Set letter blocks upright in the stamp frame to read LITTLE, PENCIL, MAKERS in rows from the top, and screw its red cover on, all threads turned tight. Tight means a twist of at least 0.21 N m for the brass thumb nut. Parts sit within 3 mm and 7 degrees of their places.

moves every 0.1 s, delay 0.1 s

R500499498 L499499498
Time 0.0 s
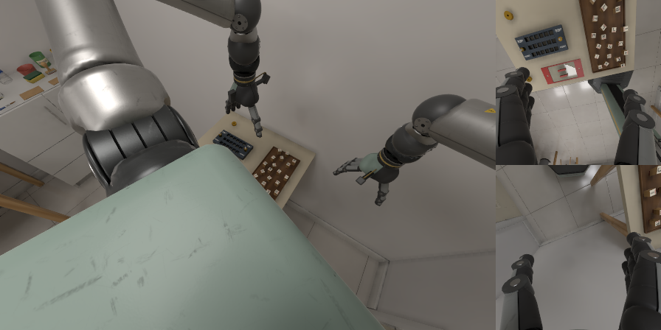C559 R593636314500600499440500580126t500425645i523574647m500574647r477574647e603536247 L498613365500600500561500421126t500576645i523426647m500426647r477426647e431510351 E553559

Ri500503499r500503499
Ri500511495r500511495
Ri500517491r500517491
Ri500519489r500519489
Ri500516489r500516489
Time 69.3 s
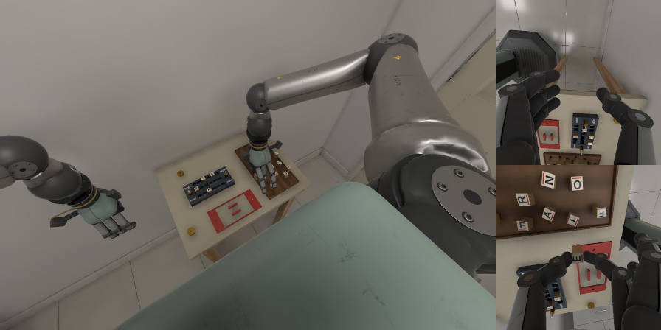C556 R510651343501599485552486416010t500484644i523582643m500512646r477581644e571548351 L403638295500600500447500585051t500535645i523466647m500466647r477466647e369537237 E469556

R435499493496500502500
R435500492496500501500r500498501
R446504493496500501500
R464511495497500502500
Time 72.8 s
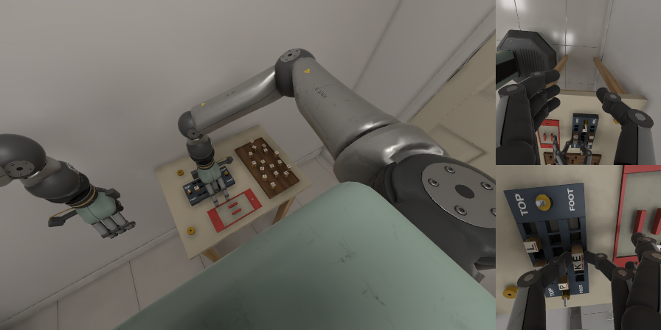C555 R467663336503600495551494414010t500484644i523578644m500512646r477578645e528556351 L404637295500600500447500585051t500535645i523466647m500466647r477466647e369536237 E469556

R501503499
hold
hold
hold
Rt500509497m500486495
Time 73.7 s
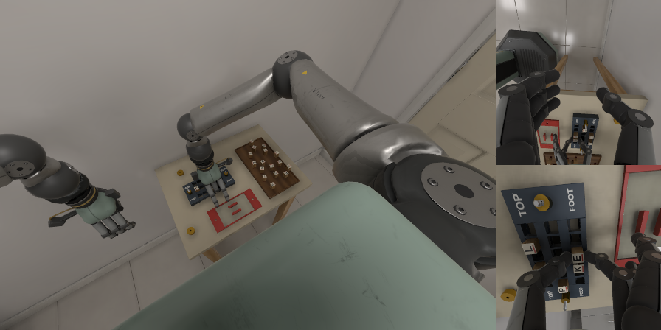C555 R467664336504600496551494414013t500483644i523578644m500514646r477578645e527557350 L404637295500600500447500585051t500535645i523466647m500466647r477466647e369536237 E469556

Rt500499500m500501500
Rt500497500m500502500
hold
Ri500504498m500502500r500504498
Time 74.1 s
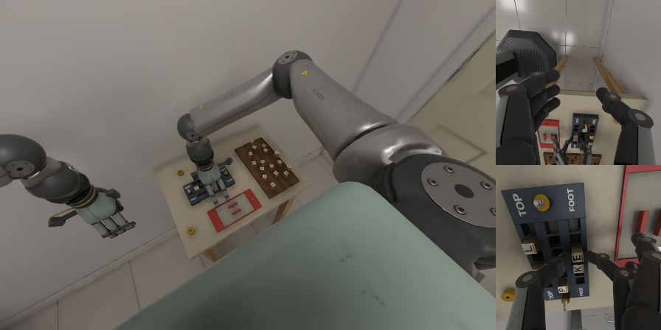C555 R467664336504600496551494414017t500481645i523578644m500516647r477578645e527557350 L404637295500600500447500585051t500535645i523466647m500466647r477466647e369536237 E469556

Ri500514492m500502500r500514492
R500497499i500517491m500502500r500517490
R501489499i500513492r500516489
R502481500i500511492m500501500r500512491
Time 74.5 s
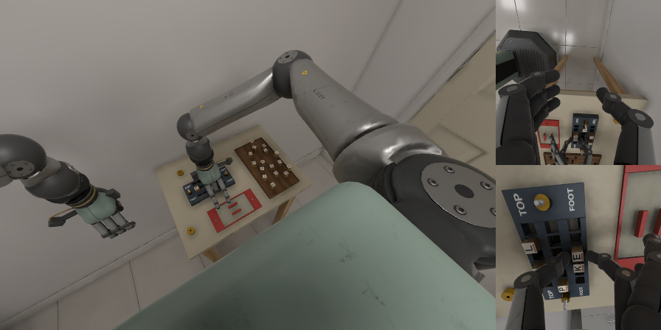C556 R466663336504600496551494414020t500480645i523593637m500518647r477592638e527556350 L404637295500600500447500585051t500535645i523466647m500466647r477466647e369536237 E469556

R510477505i500505496r500508494
R520479511i500504497r500505496
R534488520500501500500i500504497
R545496526500502500500i500504496r500501499
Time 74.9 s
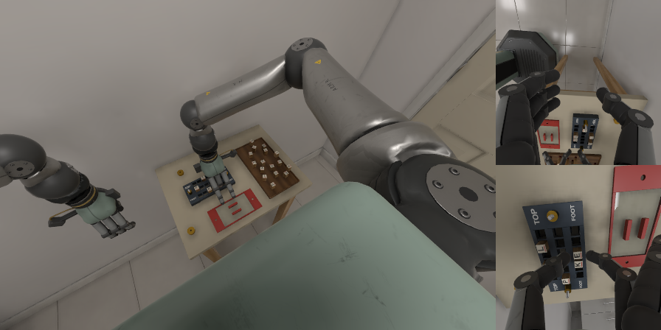C555 R472655340504600496551494414021t500480645i523599632m500518647r477602630e533551352 L404637295500600500447500585051t500535645i523466647m500466647r477466647e369536237 E469556

R551499529
R551499530500502500500i500504496e547494501
R550499530i500503498e545493499
R550499528500502500500e544497495
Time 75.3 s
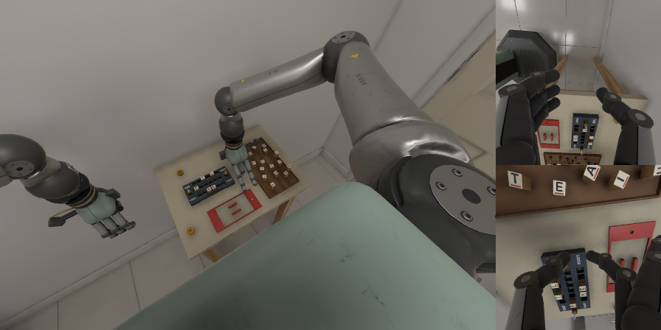C556 R493654352504600495548494413021t500480645i523599632m500518647r477602629e553549353 L404637295500600500447500585051t500535645i523466647m500466647r477466647e369536237 E469556

R549499528500502500500i500503497e541498493
R547501527e535499492
R536505521500501500500i500501499e524500494
R523509512
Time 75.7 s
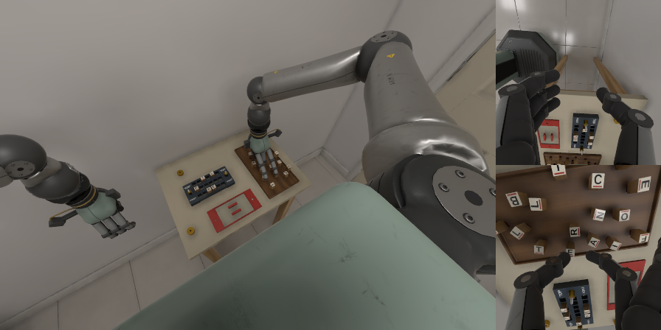C556 R514655365503600495547494412021t500480645i523602629m500518647r477602629e572547351 L403637295500600500447500585051t500535645i523466647m500466647r477466647e369536237 E469556

R510508505500501499500
R502505500
hold
R500500499
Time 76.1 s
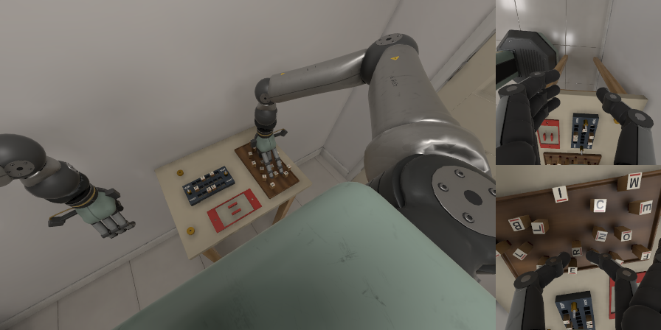C556 R517658367503600494546493411021t500480645i523603629m500518647r477602629e575548350 L403637295500600500447500585051t500535645i523466647m500466647r477466647e369536237 E469556

hold
hold
hold
hold
R499499498
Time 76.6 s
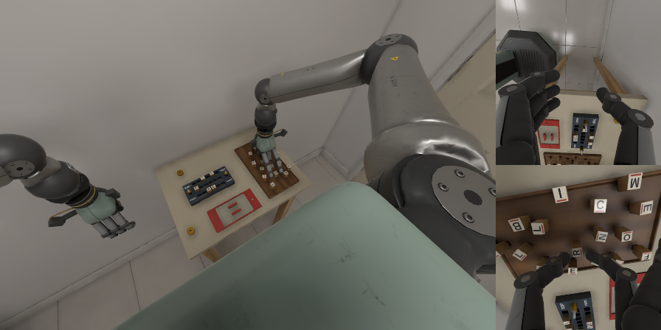C556 R518658367503600495546494411021t500480645i523603629m500518647r477602629e575549350 L403637295500600500447500585051t500535645i523466647m500466647r477466647e369536237 E469556

hold
hold
hold
R500505499
R500511499
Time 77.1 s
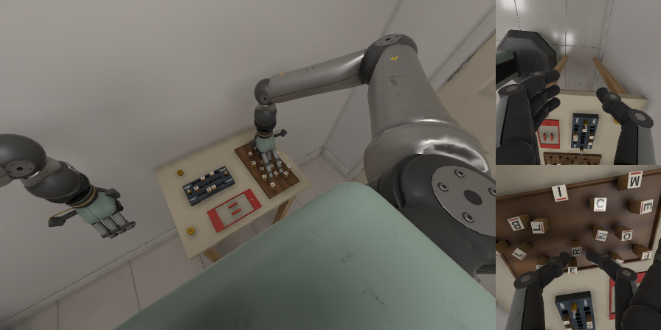C556 R517658367503600495546494411021t500480645i523603629m500518647r477602629e575549350 L404637295500600500447500585051t500535645i523466647m500466647r477466647e369536237 E469556

R500511499
R500507499
R500503499
hold
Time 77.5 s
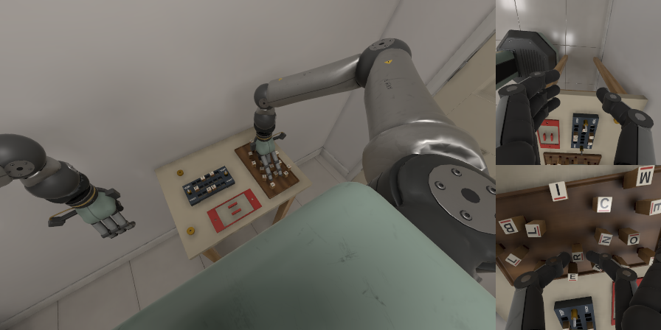C556 R517663367503600494546493411021t500480645i523603629m500518647r477602629e573551350 L404637295500600500447500585051t500535645i523466647m500466647r477466647e369536237 E469556

hold
Rt500501500m500498500
Rt500504500m500495500
hold
Rt500504500m500495500
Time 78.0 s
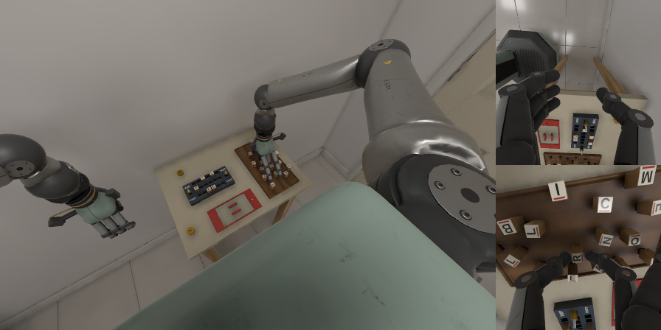C556 R517663367503600495546494411018t500481645i523603629m500517647r477602629e573551350 L404637295500600500447500585051t500535645i523466647m500466647r477466647e369536237 E469556

Rt500504500m500495500
Rt500502499m500496498
Rt500506498i500496504m500489495r500496503
Rt500511495i500494505m500482491r500494505
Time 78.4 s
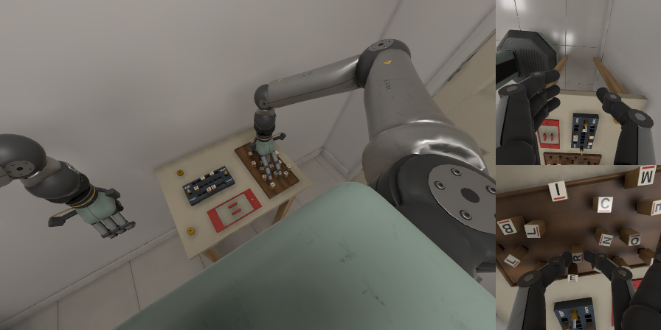C556 R517663367503600495546494411013t500483645i523603629m500513647r477602629e573551350 L404637295500600500447500585051t500535645i523466647m500466647r477466647e369536237 E469556

R500498499t500512495i500494505m500482492r500494505
R500492499t500512495i500494505m500482492r500494505
R500485499i500494505r500494505
R500478498i500493505r500493505
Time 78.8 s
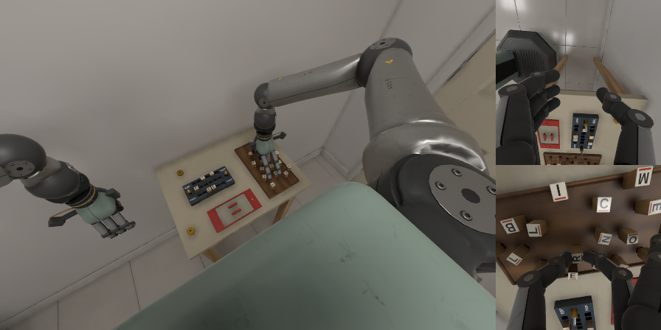C556 R517662367503600495546494411011t500484644i523597634m500512646r477596635e574550350 L404637295500600500447500585051t500535645i523466647m500466647r477466647e369536237 E469556

R499473498r500493504
R490476493499500501500
R478482487497499501500i500496503r500494503
R463491479495498501500i500495503r500493504
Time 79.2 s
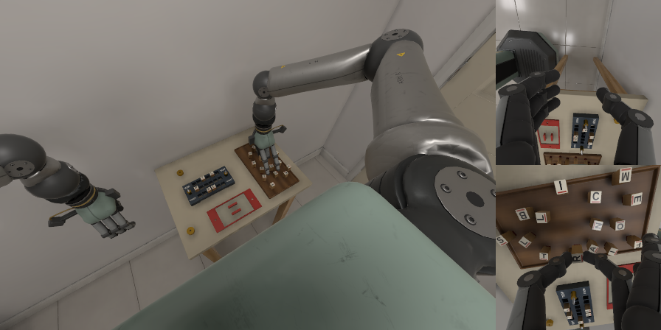C555 R514651365502600494546493411011t500484644i523589639m500512646r477587640e575546350 L403637295500600500447500585051t500535645i523466647m500466647r477466647e369536237 E469556

R449497472493498501500i500496502r500493504e457501511
R443500468492498502500i500499500r500494503e451502509
R444499468493497502500i500499501
R445499467493497502500i500496502r500497501
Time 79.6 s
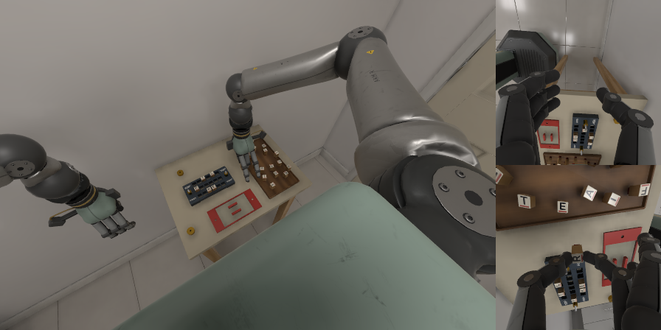C556 R493650353501599484549485414011t500484644i523585642m500512646r477580644e560547353 L404637295500600500447500585051t500535645i523466647m500466647r477466647e369536237 E469556

R449501469493498503500i500497501
R460508476494499503500i500501499
R475515485496499502500i500499500
R489516493i500497501
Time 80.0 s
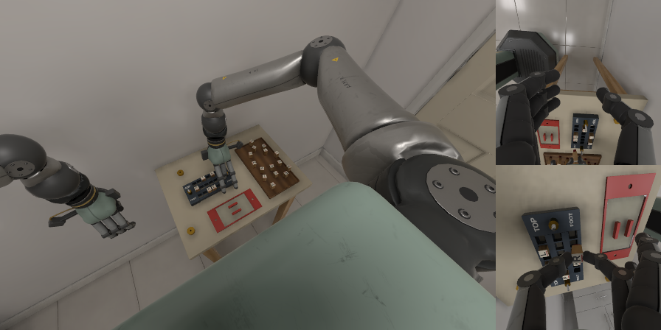C555 R473652342499597475552479417011t500484644i523584643m500512646r477577645e542551354 L404637295500600500447500585051t500535645i523466647m500466647r477466647e369536237 E469556

R498514498
R502509500i500496502
R502505499
R501502499
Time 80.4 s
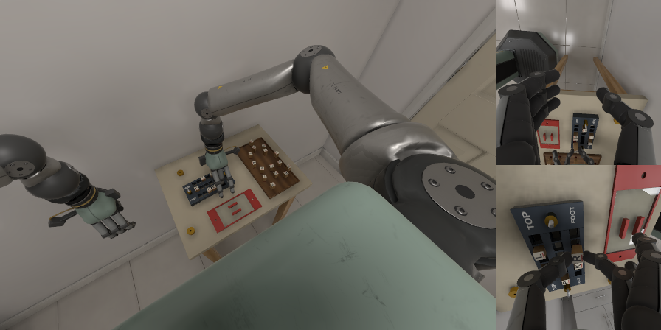C556 R471658341498596474553478418011t500484644i523579645m500512646r477577645e538555353 L404637295500600500447500585051t500535645i523466647m500466647r477466647e369536237 E469556

hold
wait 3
R501499500
R502499500
hold
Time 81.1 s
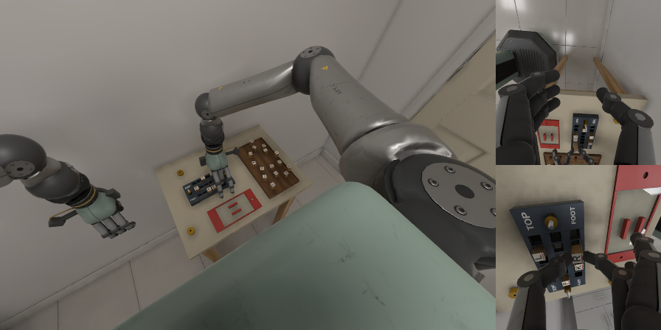C556 R471658341498596474553479418011t500484644i523578645m500512646r477577645e539555353 L404637295500600500447500585051t500535645i523466647m500466647r477466647e369536237 E469556

hold
hold
R500504498501500500500
R500508497502500501500
R500507497
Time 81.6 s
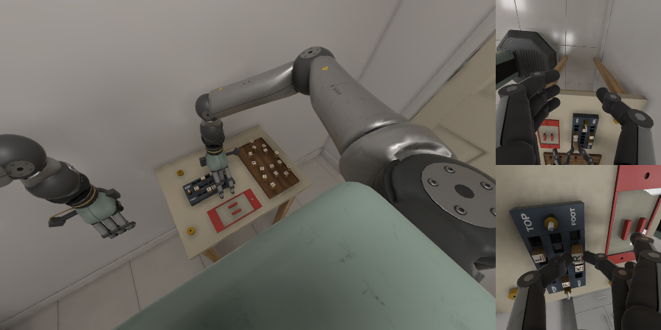C556 R471659341498597474553479418011t500484644i523578645m500512646r477577645e539556353 L404637295500600500447500585051t500535645i523466647m500466647r477466647e369536237 E469556

R501503498
R501501500
R501501502
hold
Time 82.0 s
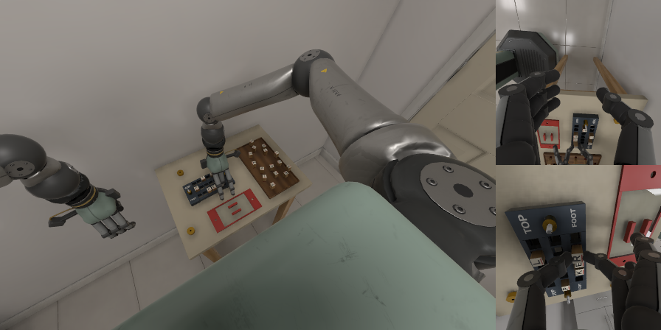C556 R471661340497597475553480417011t500484644i523578645m500512646r477577645e539557353 L404637295500600500447500585051t500535645i523466647m500466647r477466647e369536237 E469556

R501500500501500500500
R501500498507500498500
R500500495513501497500
R499500493514500498500
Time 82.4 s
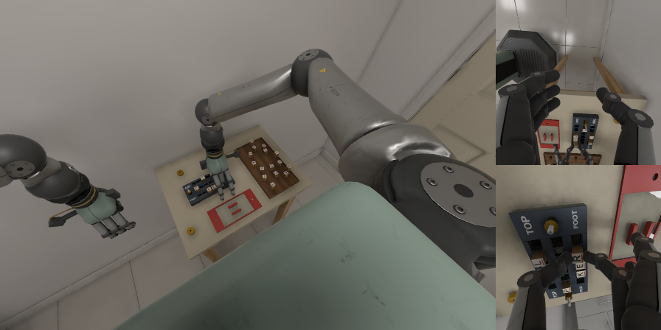C556 R471662341499598479552483417010t500484644i523578645m500512646r477577645e538557353 L404637295500600500447500585051t500535645i523466647m500466647r477466647e369536237 E469556

R500500494512500498500e485495498
R501501497507500498500
R500502498
R501504499501500499500
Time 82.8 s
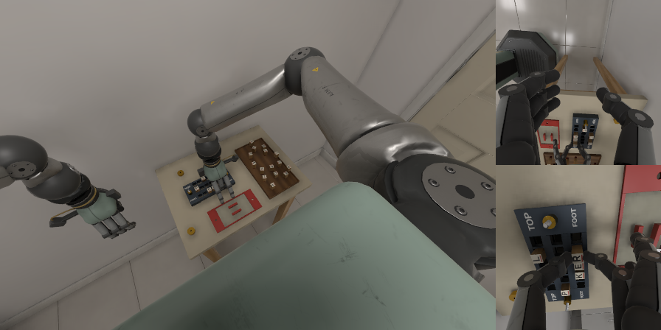C555 R471663339502600496552496415010t500484644i523578645m500512646r477577645e533555352 L404638295500600500447500585051t500535645i523466647m500466647r477466647e369537237 E469556

R500503499
R500502498
Rt500512495m500483493
R501499499
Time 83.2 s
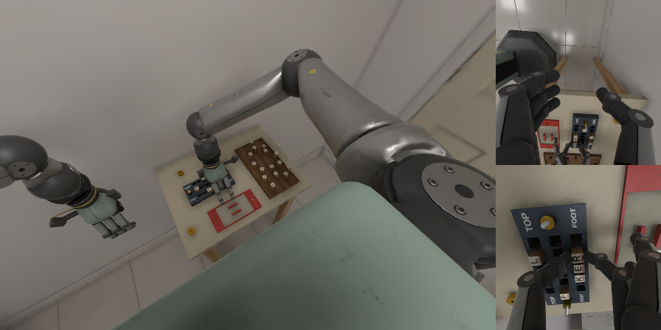C556 R471665339503600497552496415010t500484644i523578645m500512646r477577645e532556352 L404638295500600500447500585051t500535645i523466647m500466647r477466647e369537237 E469556

hold
Rt500509497m500487495
Rt500503499m500495498
Rt500499500m500500499
Rm500501500
